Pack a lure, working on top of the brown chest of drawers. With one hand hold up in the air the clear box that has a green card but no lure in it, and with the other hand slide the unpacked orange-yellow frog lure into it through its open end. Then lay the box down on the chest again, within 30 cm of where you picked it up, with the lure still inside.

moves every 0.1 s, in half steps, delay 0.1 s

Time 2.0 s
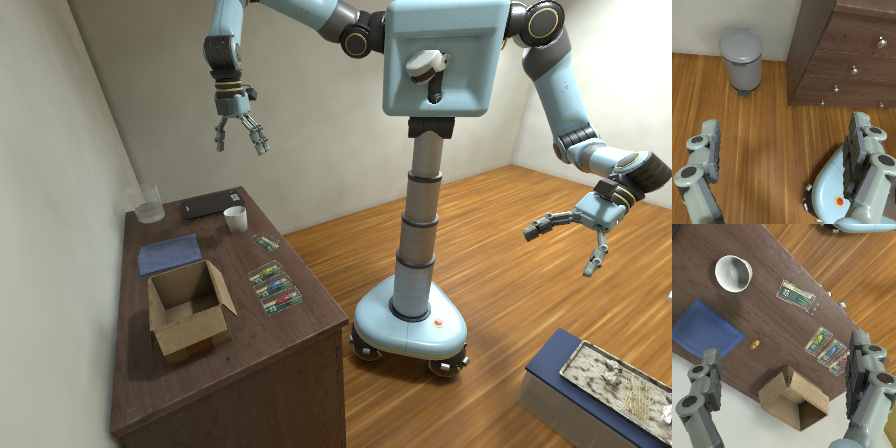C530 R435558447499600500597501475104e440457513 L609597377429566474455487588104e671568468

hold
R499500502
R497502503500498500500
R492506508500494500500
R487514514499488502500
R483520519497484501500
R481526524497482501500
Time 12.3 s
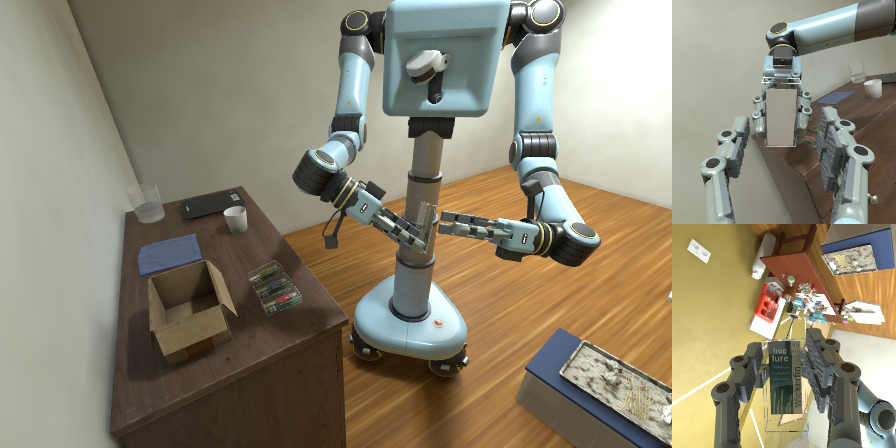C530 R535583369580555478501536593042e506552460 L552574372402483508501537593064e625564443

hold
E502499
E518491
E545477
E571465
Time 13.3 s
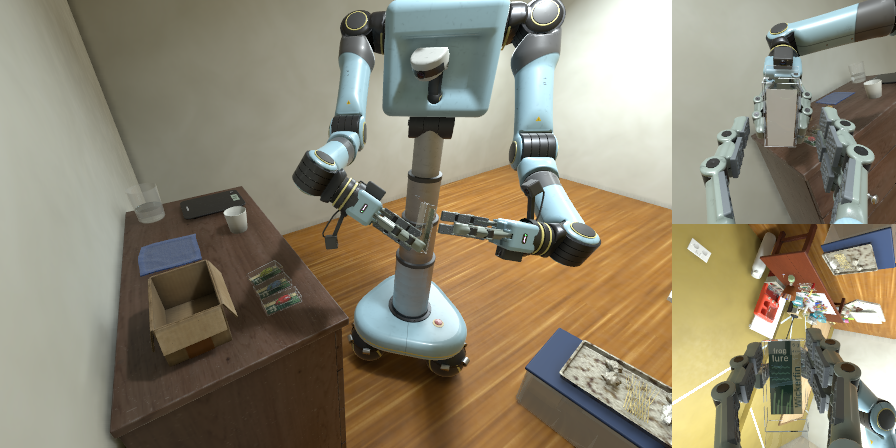C530 R535583370580555478501536593042e506552460 L552574372402483508501537593064e625564443

hold
hold
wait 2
L493494501
L483490503501502501500
L470486504503502503500
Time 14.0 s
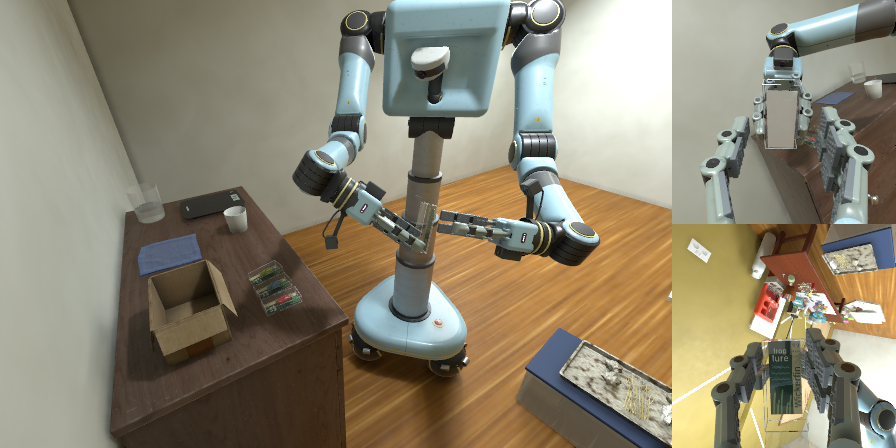C530 R535583370580555478501536593042e506552460 L550573373402482509502536593064e624564443

L462484504503502503500
L462486504
L466490506
L476492504
L484494501
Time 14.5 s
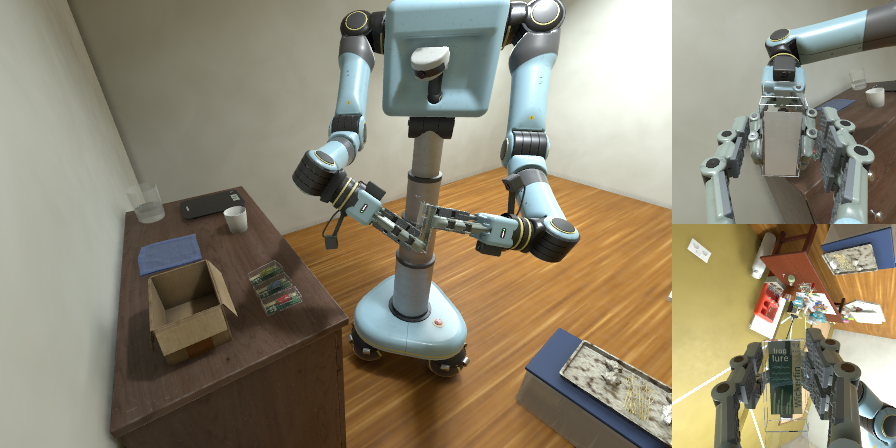C530 R535583370580555478501536593042e506552460 L541570373402481509502535594064e619563443

hold
hold
L501500501500500500475
hold
hold
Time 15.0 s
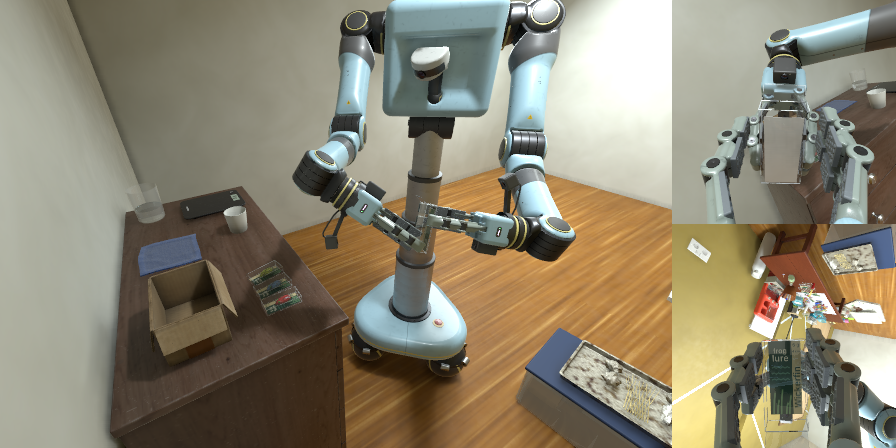C530 R535583370580555478501536593042e506552460 L540570373402481509502535594055e618563443

hold
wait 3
L501498501500500500497
R501498499500500500522
hold
hold
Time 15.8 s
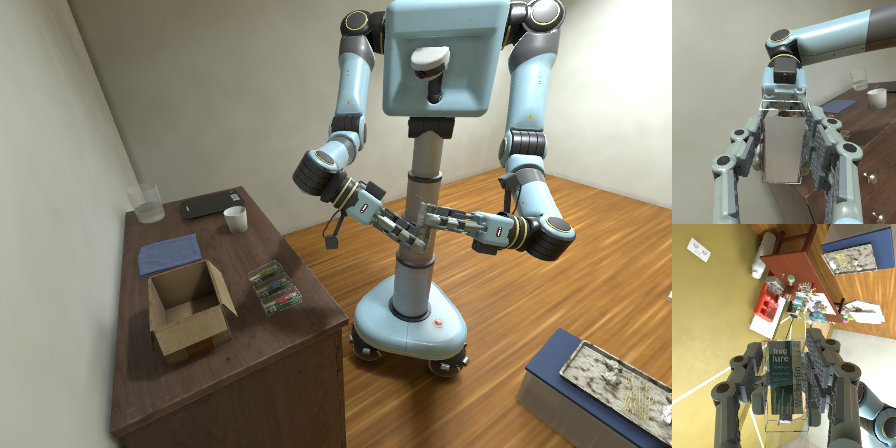C530 R535583369580555478501536593050e506552460 L540570373402481509502535594041e618563443

hold
hold
hold
R499498501
R489492506
R475484508
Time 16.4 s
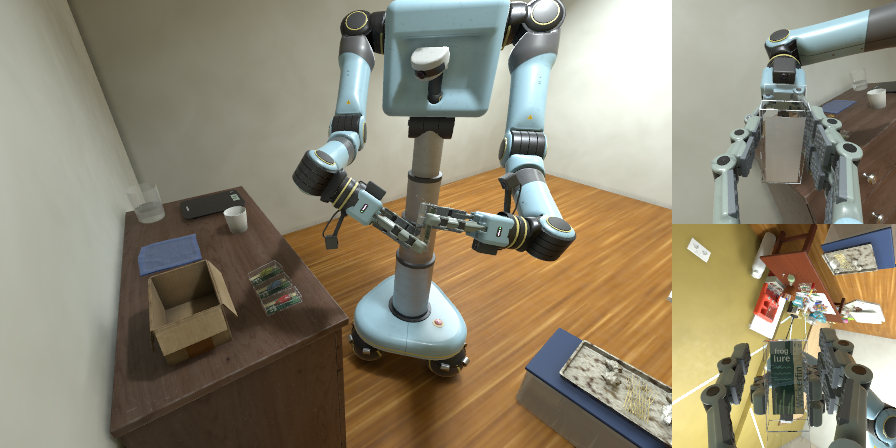C530 R534582370580555478501536593064e506552460 L540570373402481509502535594041e618563443

R459472513
R449466514 L499500501
R458468514
R470478510
R486488506
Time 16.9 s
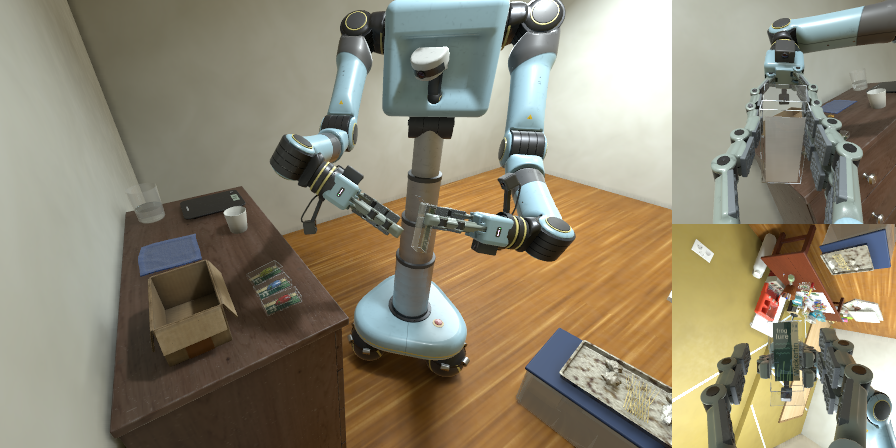C530 R523575373580555478502536593064e499552462 L540570373402481509502535594041e618563443

hold
hold
hold
R487506504500500503472
R472514511499498507500
R449528520499496513500
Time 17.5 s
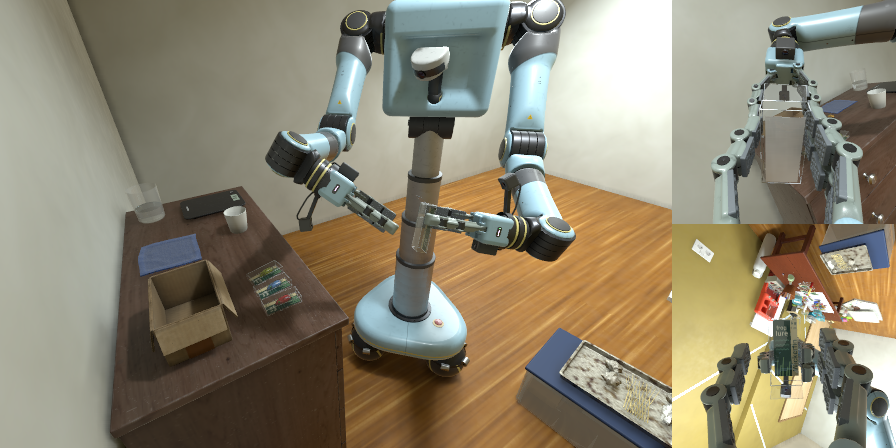C530 R521576373580556478501536593062e497552462 L540570373402481509502535594041e618563443

R429538525500496520500
R415542531500494523500
R408542535501494524500
R405542535501494524500
R405542535501494524500
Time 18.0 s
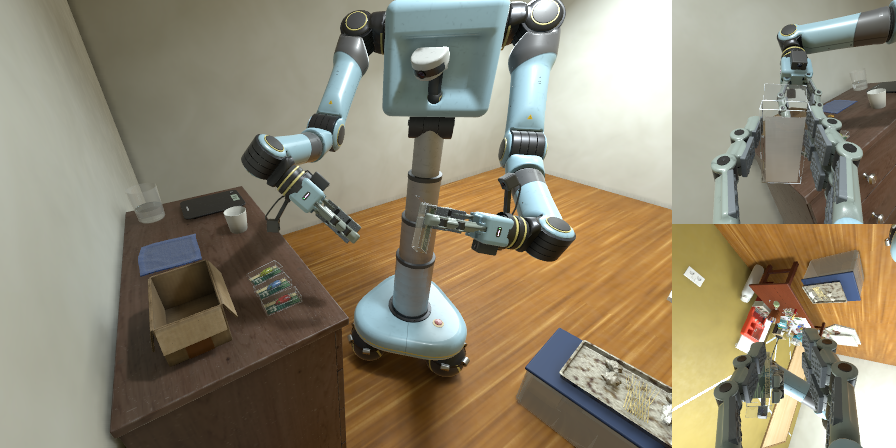C530 R500586381569570481490535593036e488552466 L540570373402481509502535594041e618563443

R404542537501494527500
R404540537501496527500
R405538538501496527500
R405536541501494527500
R405536544503494525500
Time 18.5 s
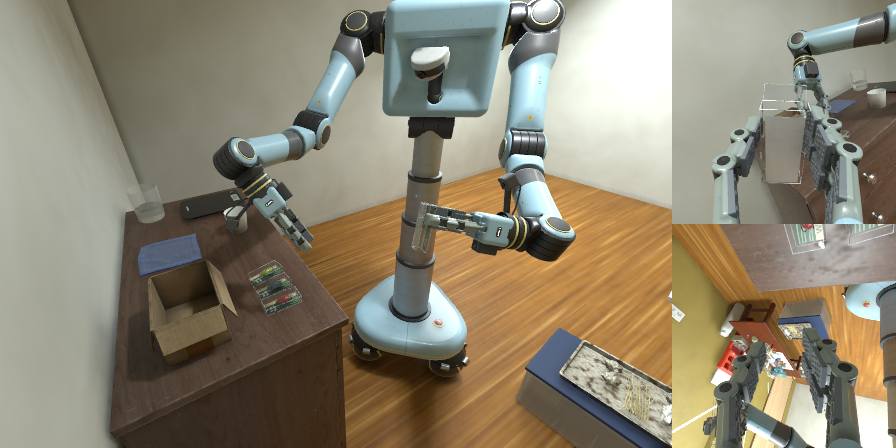C530 R474597391552584485477530593036e478551472 L540570373402481509502535594041e618563443

R407536545503494525500
R407536548504492524500
R408534549504492524500
R407532551503494525500
R408530552503494525500
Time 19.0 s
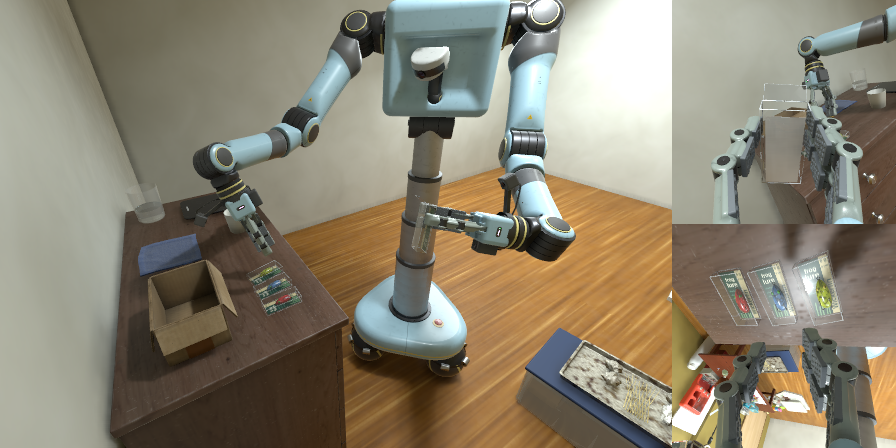C530 R449607404533594491465521591036e470550478 L540570373402481509502535594041e618563443

R405528547503494525500
R402528541503494528500
R398524534500494531500
R400520527499492533500
R404514517497492534500
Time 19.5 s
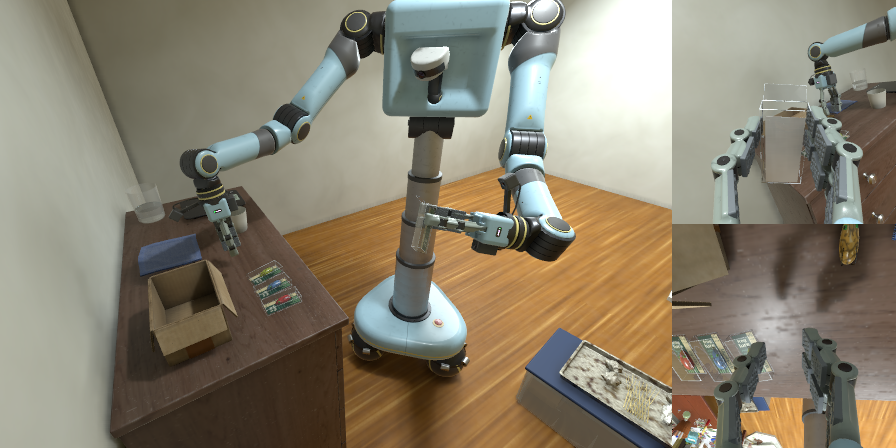C530 R422614415509599494456509589036e464548483 L540570373402481509502535594041e618563443

R412510508499494533500
R434504501497496525500
R459502499497496517500
R482500499499498510500
R496498499499500504500
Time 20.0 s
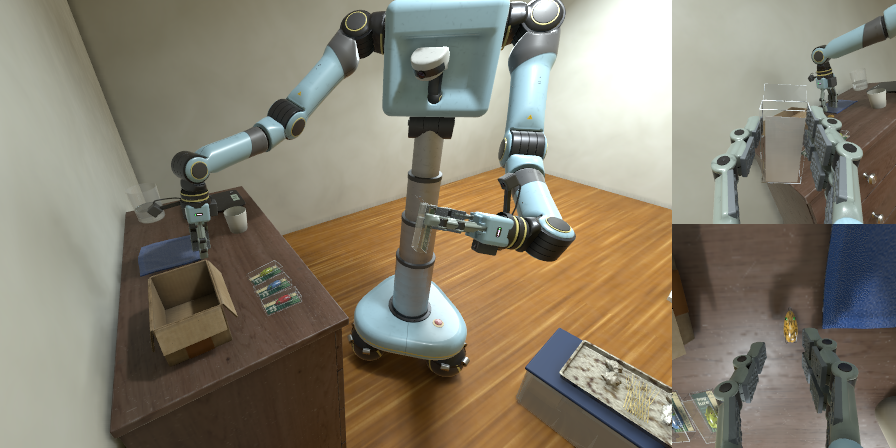C530 R405616417488599492450500586036e462545482 L540570373402481509502535594041e618563443

hold
hold
R504510504500500500496
R506520508
R508530511
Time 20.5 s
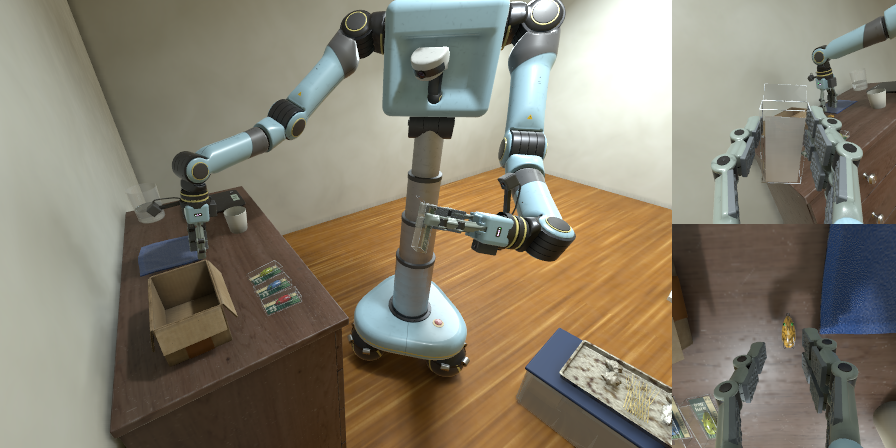C530 R405618417487599492450500586032e463546482 L540570373402481509502535594041e618563443

R507536510
R504536507
R500528503
R497518500
R499510499
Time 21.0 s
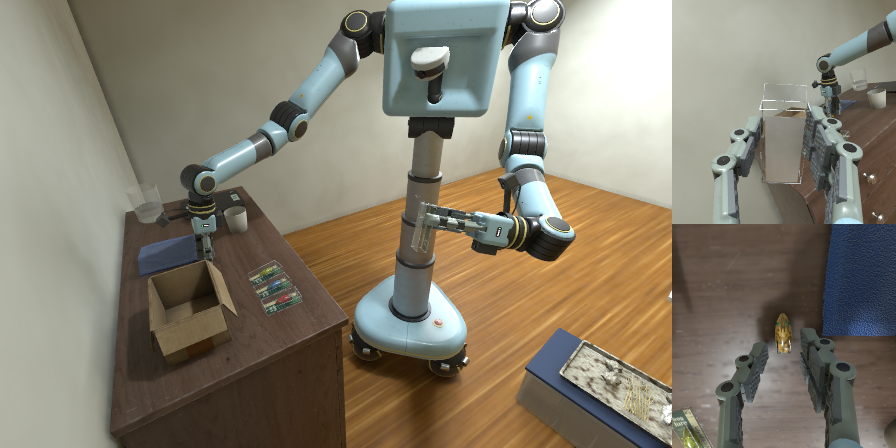C530 R406626419487599492450500586032e464546481 L540570373402481509502535594041e618563443

R500504500
hold
hold
R500502500500500500480
hold
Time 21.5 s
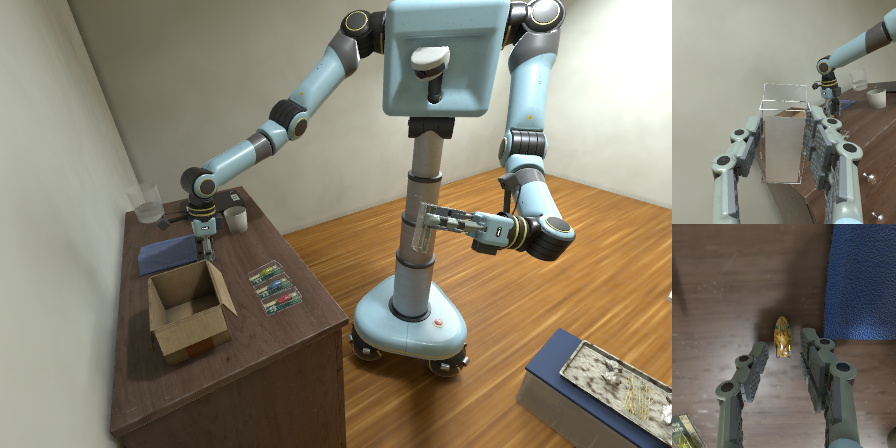C530 R406627419487599492450500586031e464546480 L540570374402481509502535594041e618563443

hold
hold
R503502500
hold
hold
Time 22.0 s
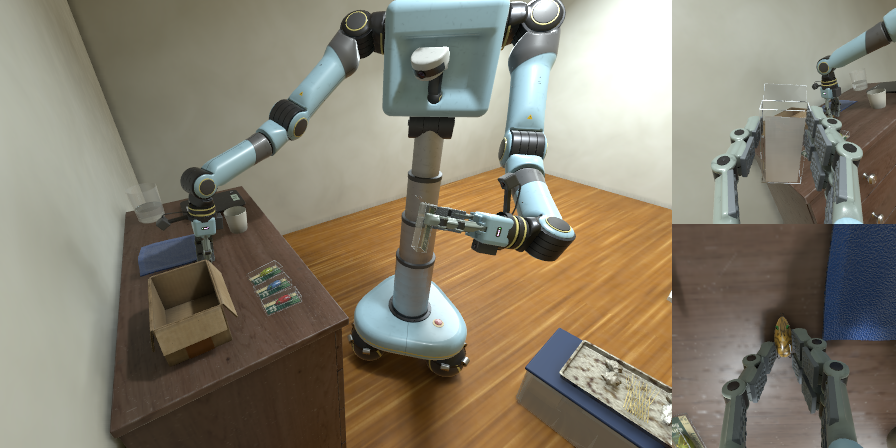C530 R405627419487599492450500586016e464546480 L540570374402481509502535594041e618563443

hold
R503494500
R503482500
R510462499499502499500
R523450497500504494500
R545446489501508487500
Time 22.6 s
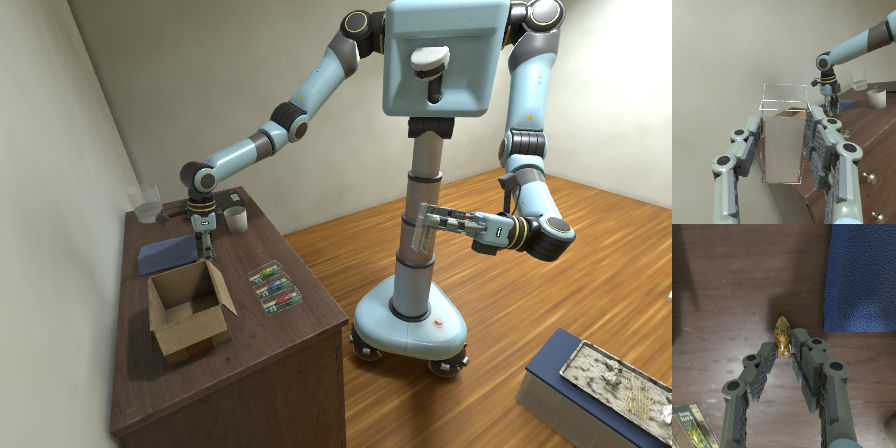C530 R408620419488599492451501587016e464549484 L540570374402481509502535594041e618563443

R566448479501510479500
R586452470503512475500
R596454466503514472500
R602454463504514470500
R602454463504512470500
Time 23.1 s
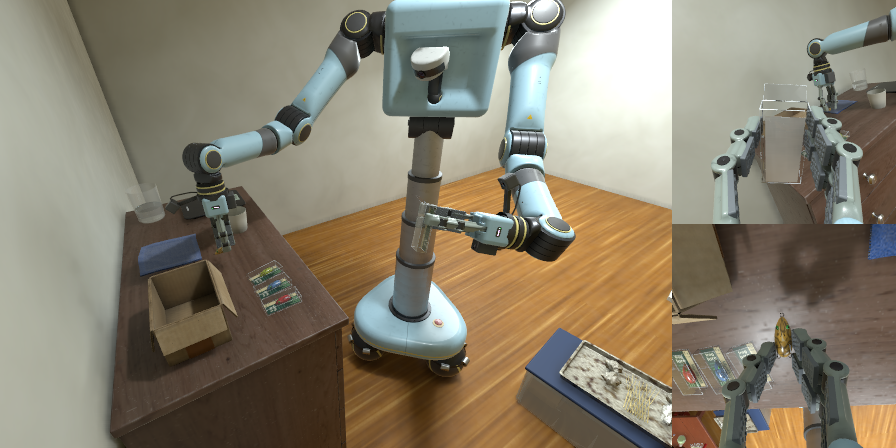C530 R430608411508599494463509592016e467550482 L540570373402481509502535594041e618563443

R602452463503512472500
R599450463503512472500
R598450462503512472500
R598450459503512475500
R598448459503512475500
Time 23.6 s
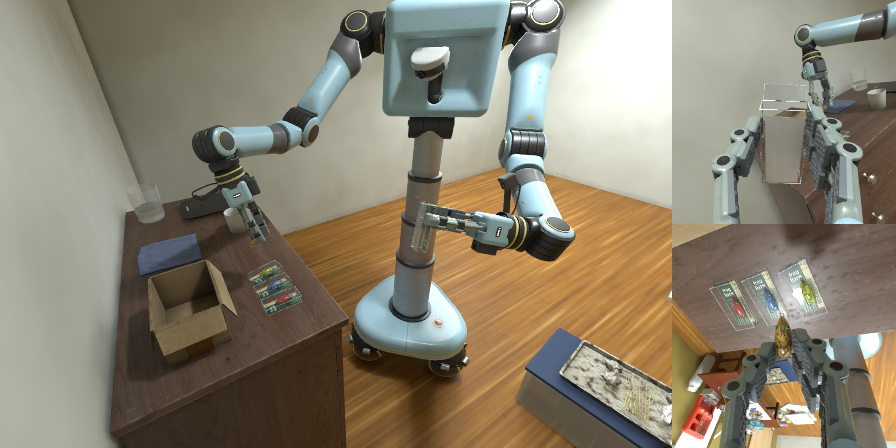C530 R456595400531595494476514596016e474550475 L540570373402481509502535594041e618563443

R598446459503512475500
R596446460501512476500
R595446462501512476500
R595444465503512475500
R595442465503510475500
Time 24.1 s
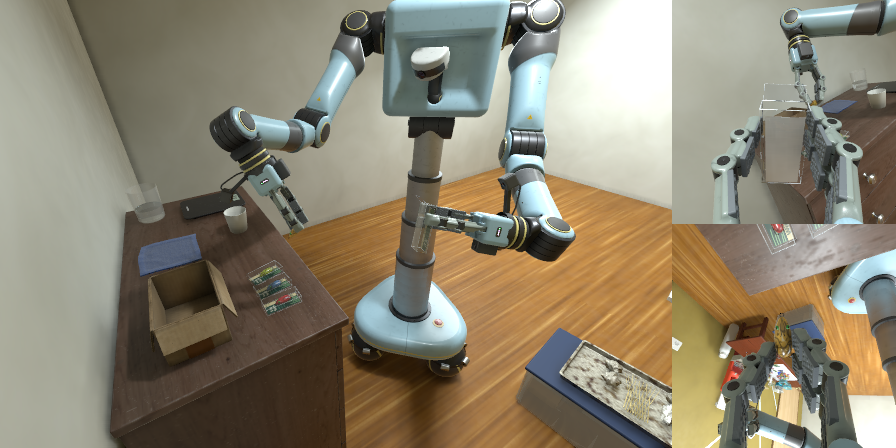C530 R481581390550586491491515598016e482549467 L540570373402481509502535594041e618563443

R595442468503510475500
R595442470504510476500
R595440473504510476500
R593440475504508476500
R593438477506508477500
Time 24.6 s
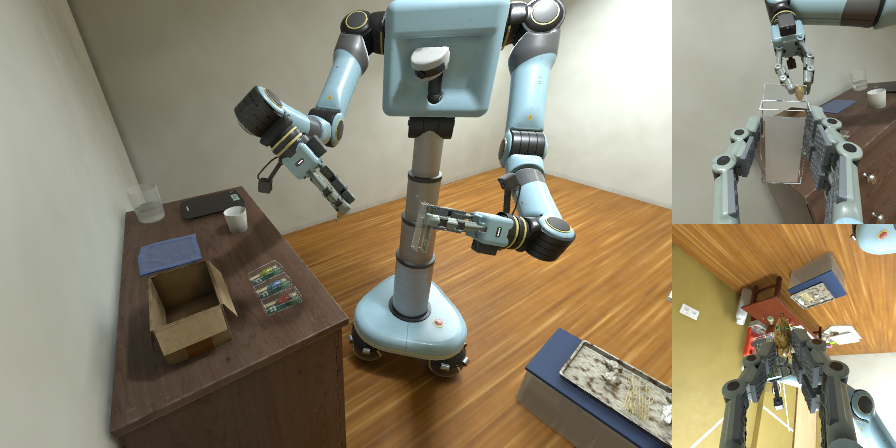C530 R507566382566574489503512599016e492548460 L540570373402481509502535594041e618563443

R595438482507506479500
R593436486507506479500
R592436490508504480500
R588442492510504482500
R581450493508502483500
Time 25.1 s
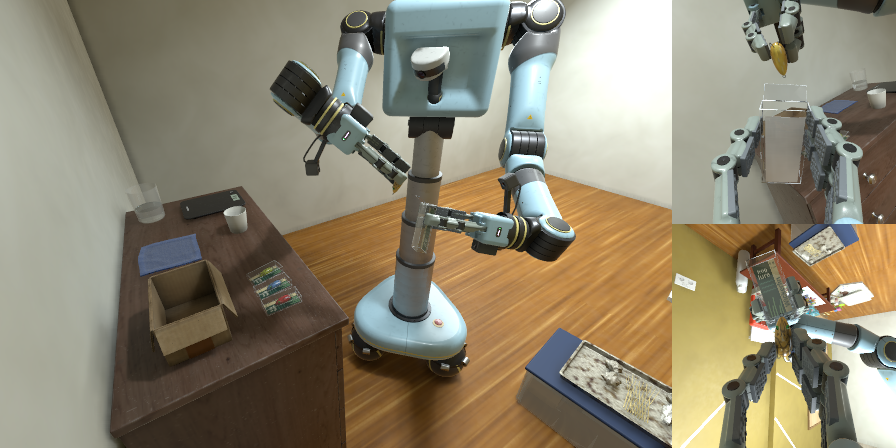C530 R532549378578562491509503600016e504545454 L540570373402481509502535594041e618563443

R568474494507502487500
R552500493506500492500
R537522492503500494500
R524534490
R517532492
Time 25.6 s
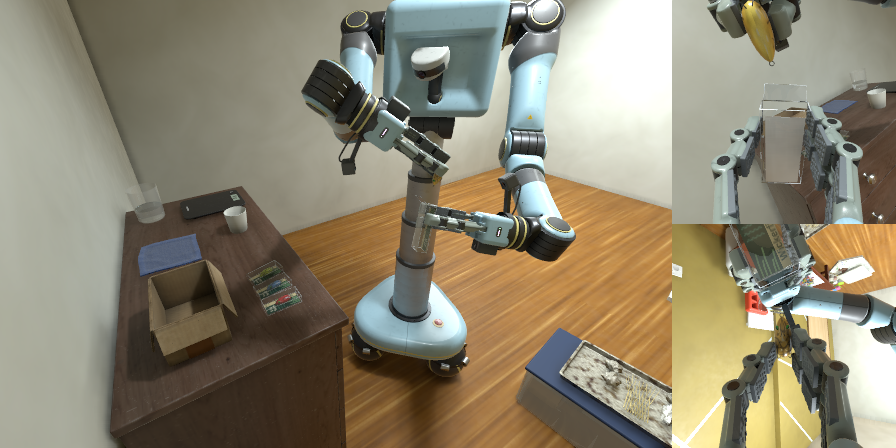C530 R545550375582556493510498600016e512545453 L540570373402481509502535594041e618563443

R510520496
R506508500
R501502501
hold
hold
hold
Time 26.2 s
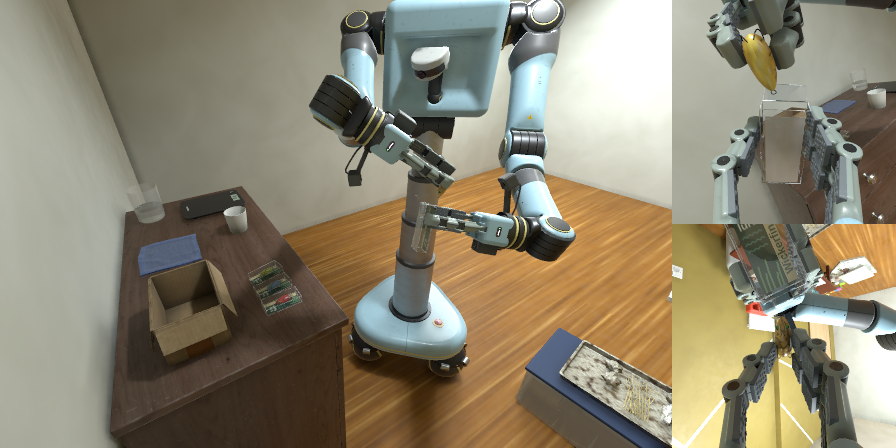C530 R546553375582557493510499599016e513545453 L540570373402481509502535594041e618563443

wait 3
R497502503
R493506504
R490510504
R490510504499500501500 L500498500499500501500
R492512508490498501500 L500498500490498501500
R492516511482496501500 L501498501482496501500
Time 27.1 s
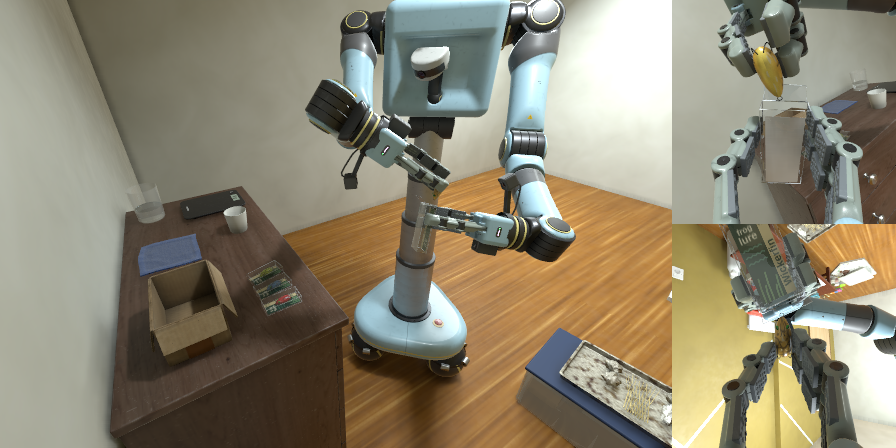C530 R544556376582557491509502600016e512547455 L540570373402481509501538593041e618563442

R492520514472494503500 L500498503472494503500
R493520516466494503500 L499500501466494503500
R493520513463492503500 L500500500463494503500
R493520510462492504500 L501498501462492504500
R496516510462492504500 L501498501462492504500
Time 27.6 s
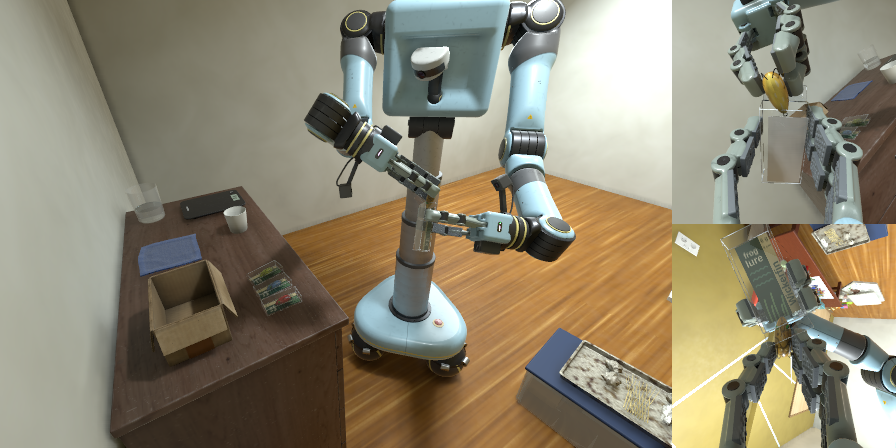C530 R542561379581555479503532595016e512557464 L540570373402481509494564577041e618563443

R500510511463492503500 L500498503463492503500
R500506511469494503500 L500498500469494503500
R499504507475496503500 L500500500475496503500
R500502503 L500500500484498501500
R501500501496498499500
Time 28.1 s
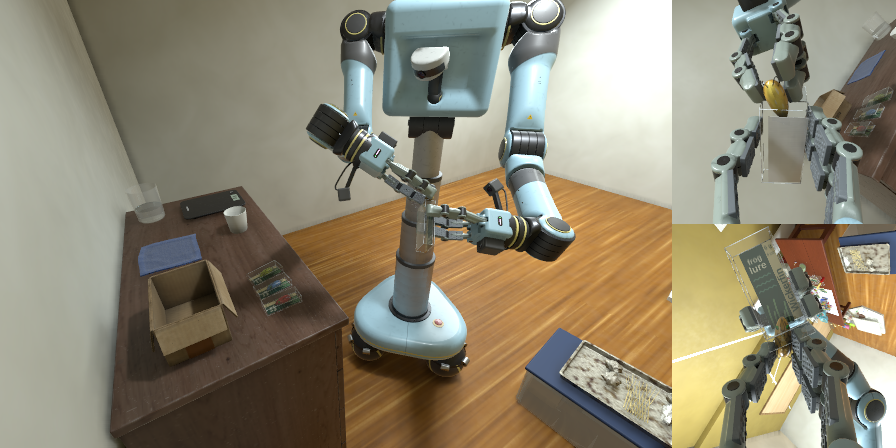C530 R541564381581550470497555584016e513562471 L540570373402480509489581557041e618563443

hold
hold
R499500501499500501514
hold
hold
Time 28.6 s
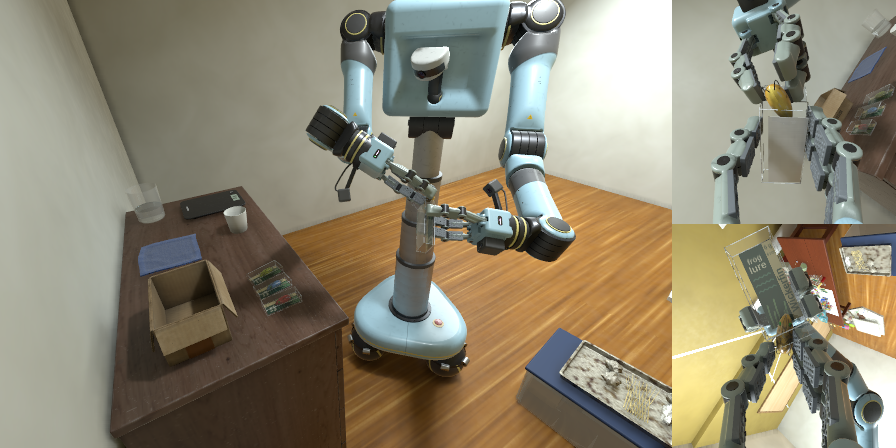C530 R541564381581550470497556583029e513562471 L540570373402481509489581557041e618563443

R501498501
hold
hold
R499498501
R492492506
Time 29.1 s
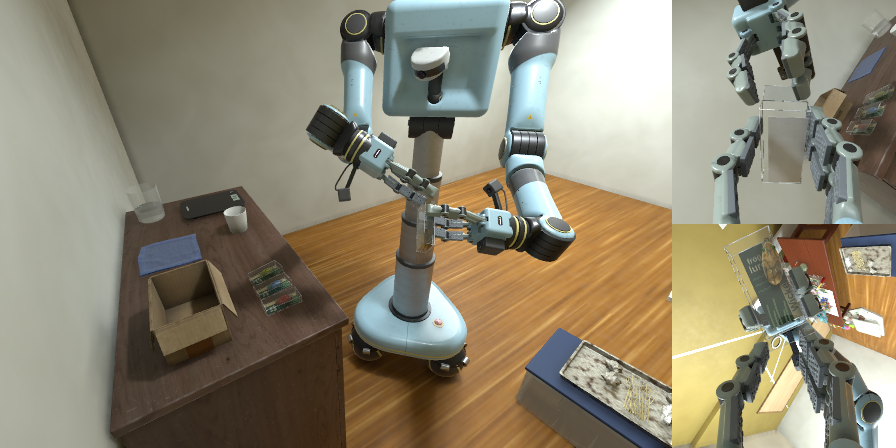C530 R541563381581550470497556583031e513562471 L540570373402481509489581557041e618563443

R482484510
R465474518
R449468523503500500534
R441478511507502501500 L499498501506500500500
R438498494510504501500 L499500501513502499500
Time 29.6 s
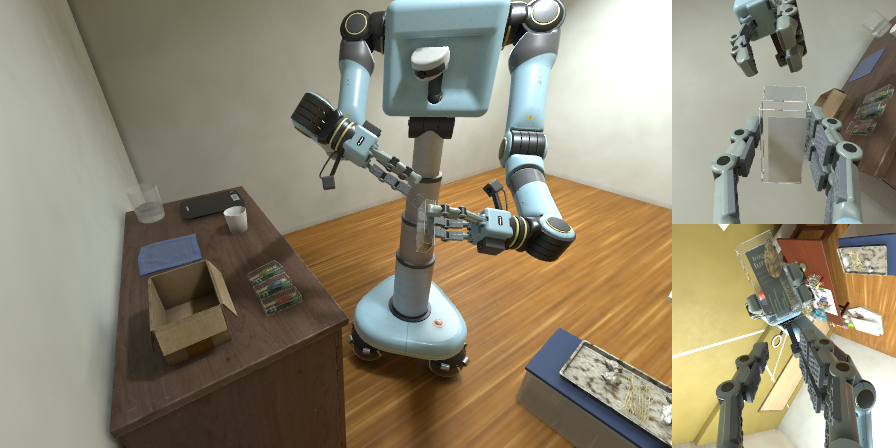C530 R531557384580551470497554584040e504562471 L540570373402480509489581558041e618563443

R446530475516504501500 L501500501520504497500
R460558460518506501500 L503500500525506497500
R483572458520506500500 L501500499533506499500
R500572460520506500500 L500500500537506497500
R514554469513504501500 L500498503537508497500
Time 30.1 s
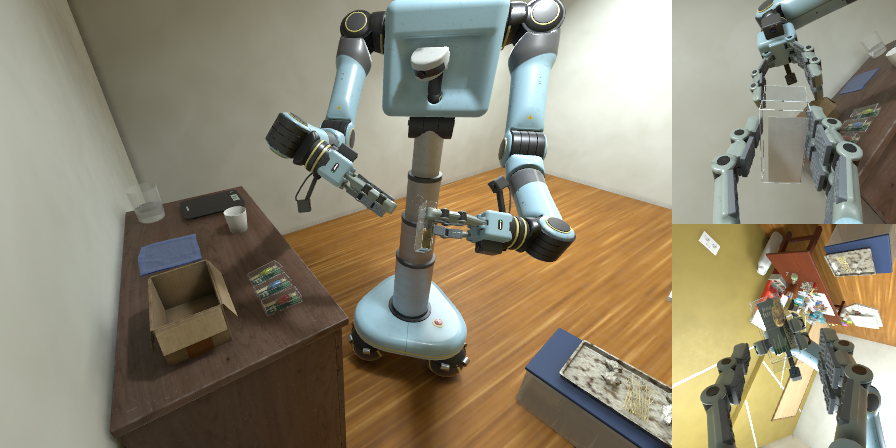C530 R523572375580555476501539592064e499555465 L540570373402481509494563577041e618563443

R521532482507502501500 L501498501535508496500
R517514492504502501500 L500498500534508497500
L500498500531506497500
L499500501523504497500
L500500503514502497500
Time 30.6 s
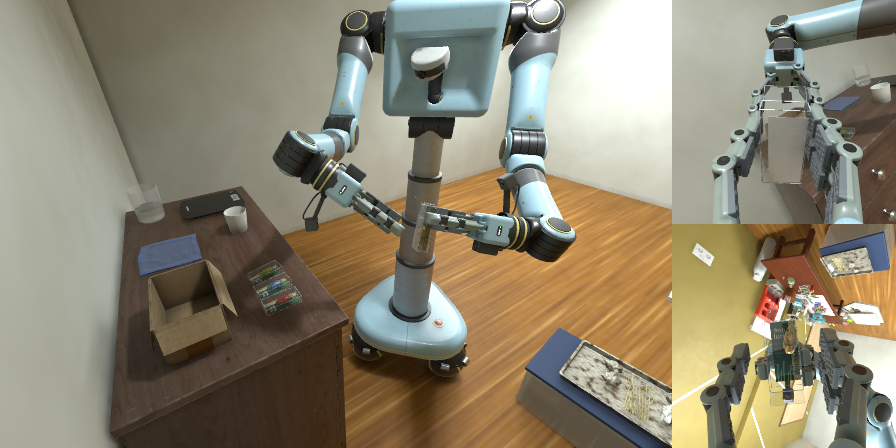C530 R525576373579557477502535594064e501553462 L540570373402481510502538592041e618563442

hold
L501498501501500501500
hold
L500500500500500500500
R500500500
R507504499
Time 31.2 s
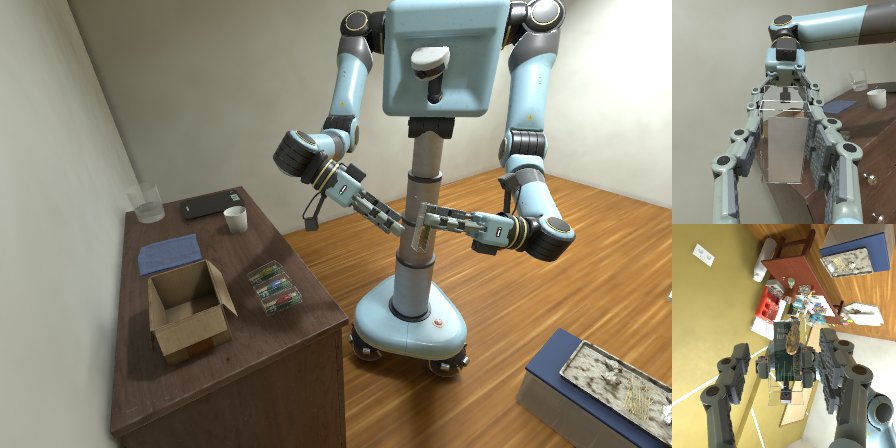C530 R525576373579557477502535594064e501553462 L540570373402481509502535594041e618563443

R516510496
R524516493500498503500
R530520490
R531520492
R527518493501500501500
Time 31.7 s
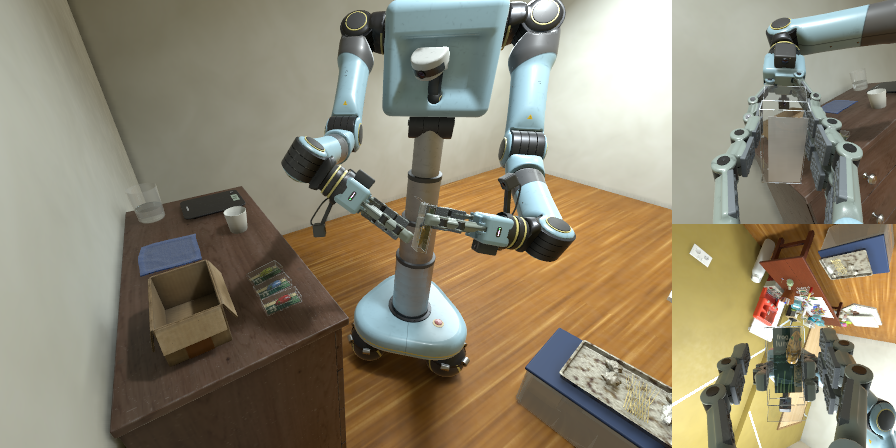C530 R531580371578558478500535594065e505553461 L540570373402481509502535594041e618563443

R518512496
R511506497
R506504500
hold
hold
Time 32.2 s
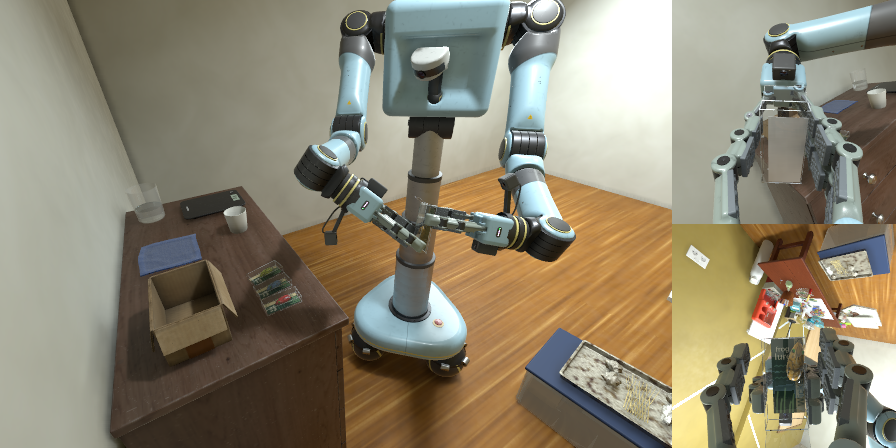C530 R535583370578559478500535594065e507552460 L540570373402481509502535594041e618563443

R500498500500500500474
hold
hold
hold
hold
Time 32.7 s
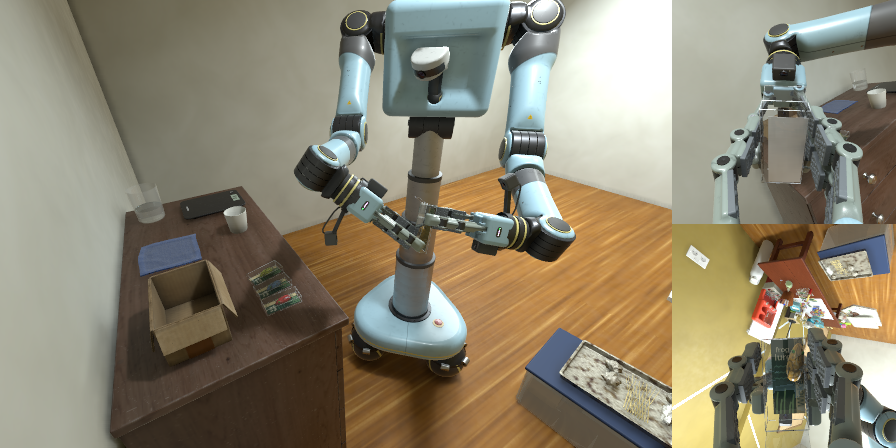C530 R535583370578559478500535594042e507552460 L540570373402481509502535594041e618563443

hold
hold
hold
L500498500500500500522
hold
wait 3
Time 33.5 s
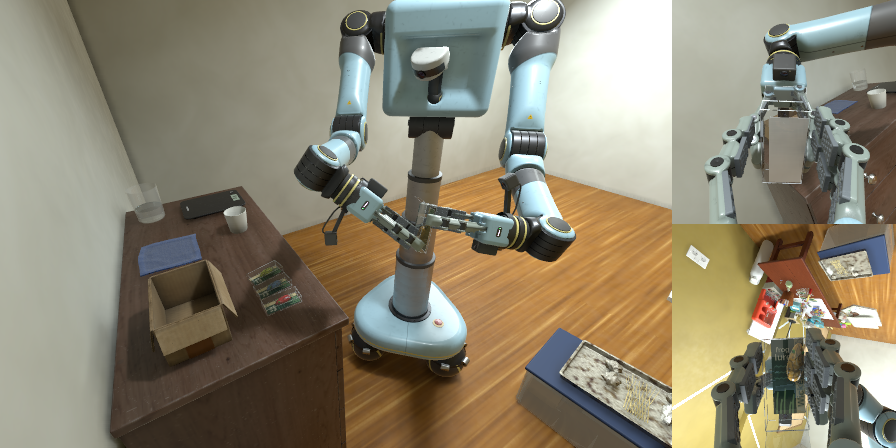C530 R535583370578559478500535594042e507552460 L540570373402481509502535594064e618563442

hold
L501500501
L511502500
L527504499
L548508497
L565512494
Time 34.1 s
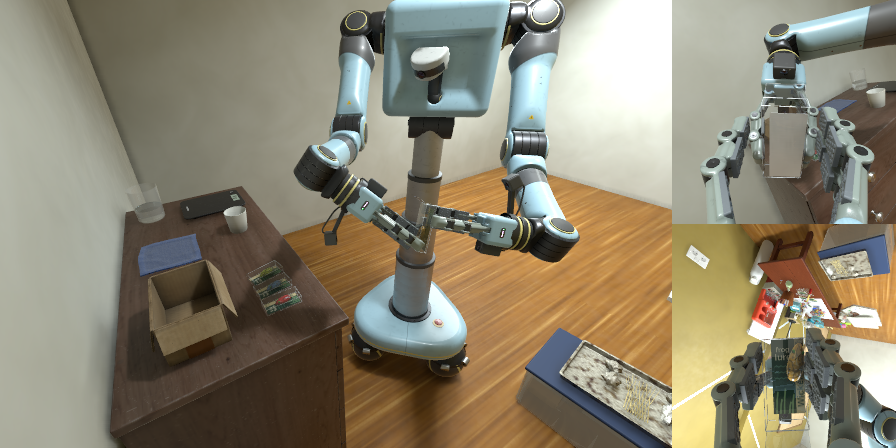C530 R534583370578558478500535594042e507552460 L544571373402481509502535594064e621563443

L574514494
L571512494
L555510496
L535506499
L517502500
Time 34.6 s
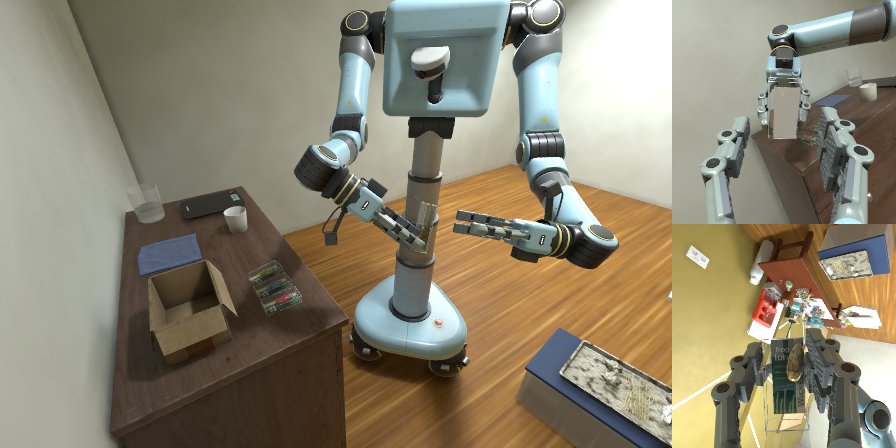C530 R535583370578559478500535594042e507552460 L561574371402481509502535594063e631564442

hold
hold
hold
R487504507501502504500
R472512514506504508500
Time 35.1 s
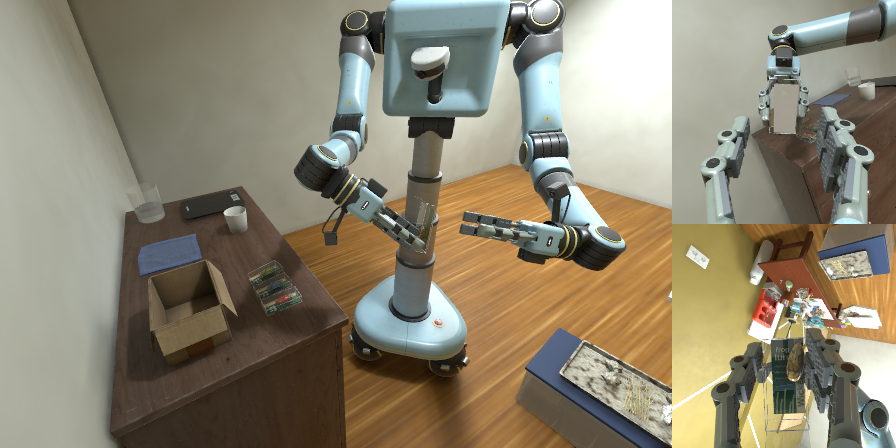C530 R534583370577560478500534594042e507553460 L562575371402481509502535594064e631564442

R448524527513510516500
R429530537516514521500
R417534544518516527500
R412536548521516527500
R412534551521518527500 L500498500
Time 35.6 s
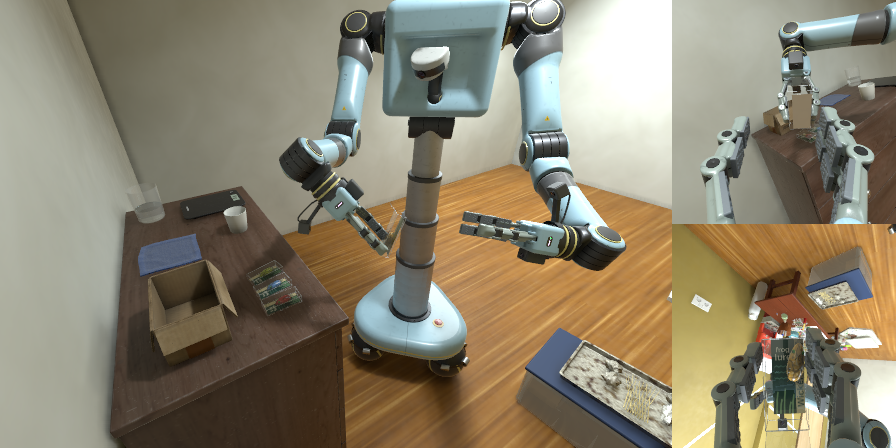C530 R515591380561576479507521598042e501558468 L562574371402481509502535594064e631564442

R412532551520520528500
R415532554521520530500
R415530557521518530500
R415528559520520528500
R417528561520520528500
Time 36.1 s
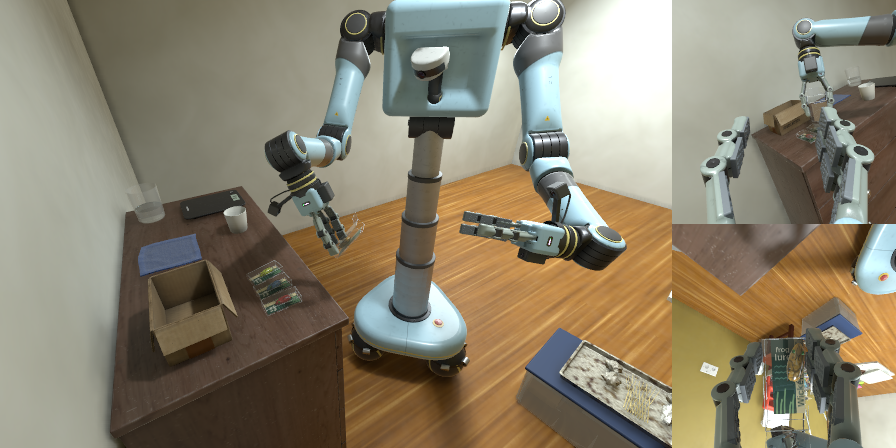C530 R492599394536592486521507597042e495563477 L562574371402481509502535594064e631564442

R418524562520520528500
R419522564520520528500
R419522566520522528500
R421520568518522530500
R422518569518520530500
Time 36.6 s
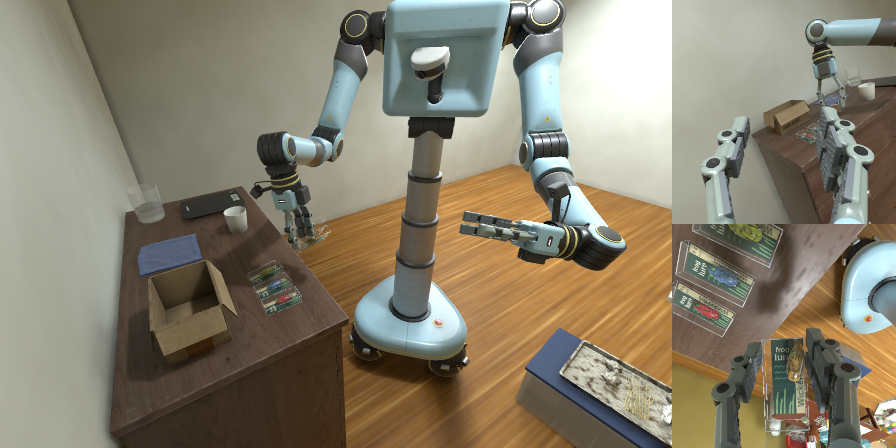C530 R470605411509600498539498592042e489566486 L562574371402481509502535594064e631564442

R424516571518520530500
R424514571518522530500
R425516572518522530500
R425514575518522530500
R428514575518522530500
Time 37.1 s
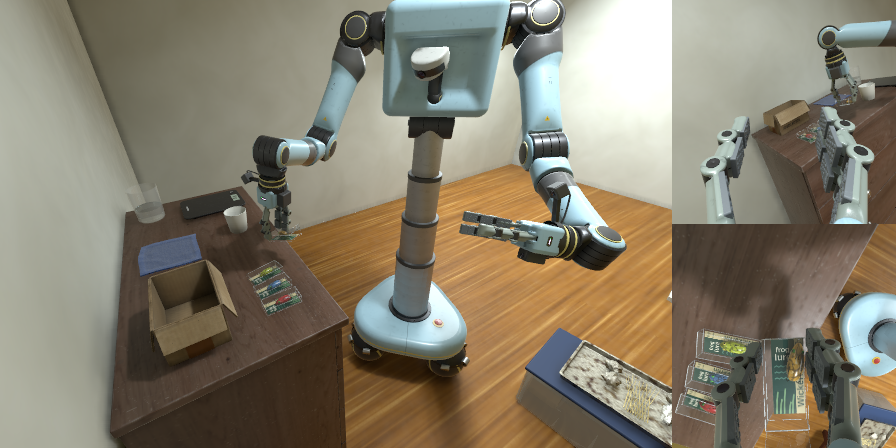C530 R450609430484598515557497582042e483568496 L562574371402481509502535594064e631564442

R432516571516520527500
R439522564514516523500
R453534549510510516500
R465542535506506511500
R479538521
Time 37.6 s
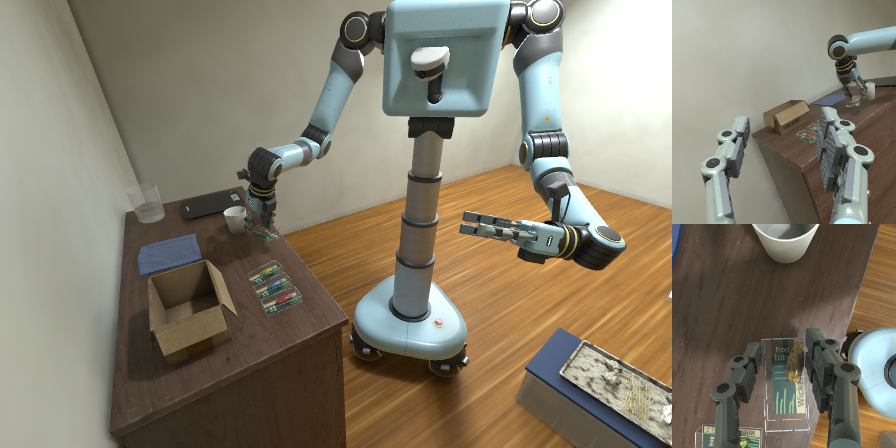C530 R436617445469591528567500574042e480569504 L562574371402481509502535594064e631564442

R490528513
R497514506
hold
hold
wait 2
R500504500
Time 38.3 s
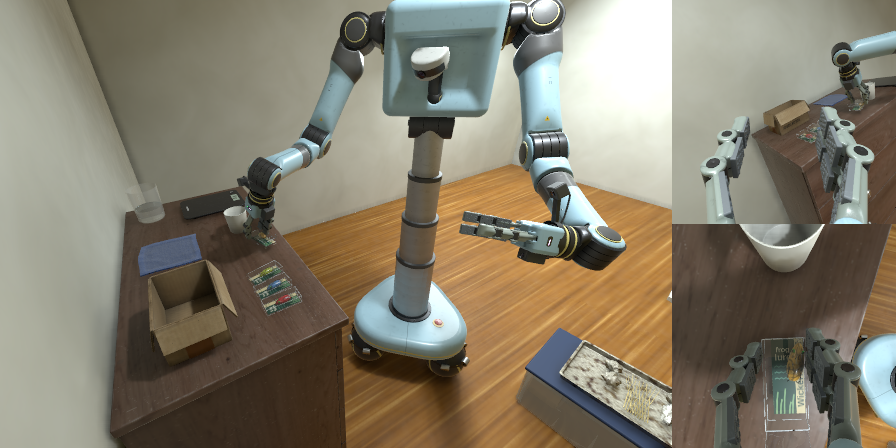C530 R434621447469591528568501574042e480569505 L562574371402481509502535594064e631564442

R500510500
R500516500501500501500
R501520501
R503520500
R501514501
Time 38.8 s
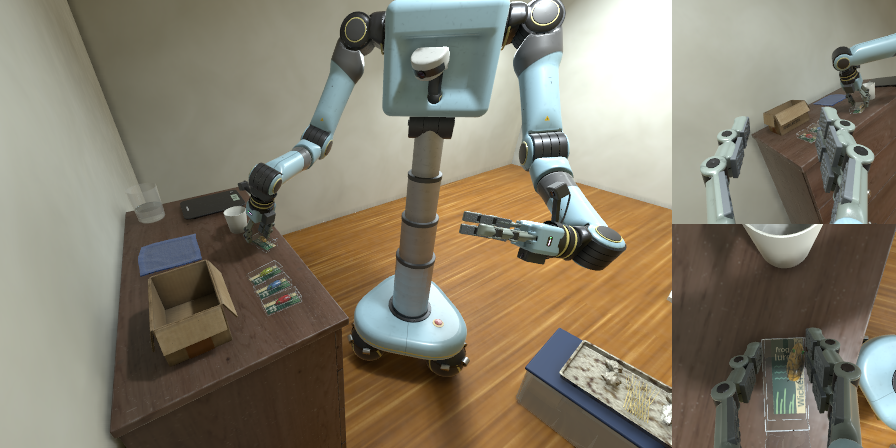C530 R434625447468590529567500574042e481569504 L562574371402481509502535594064e631564442

R501508501
R501508501500502500522
hold
hold
hold
